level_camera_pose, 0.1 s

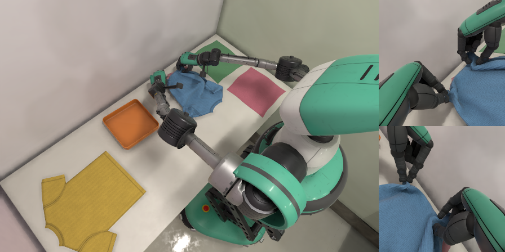R 47 922 823, -25 95 17, -92 -29 27, 3, tips 16 34 123, 16 59 124, 7 44 72, -10 40 64, -21 39 58. L -34 925 737, 20 90 40, 25 34 -91, 0, tips 14 -40 126, 16 -53 126, 7 -45 63, -10 -43 56, -22 -42 51. Base. Camera 992, 9 88 46, 100 -10 0
R512731456475595517408471527003t500500500i500500500m500500500r500500500l500500500 L491731434520590540525534409000t500500500i500500500m500500500r500500500l500500500 B500500500

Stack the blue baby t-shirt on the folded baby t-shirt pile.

R511729455475595517408471527001t500501501i500499500m500500497r500500497l500500499 Lt505464482i507535480m500501500l501501500
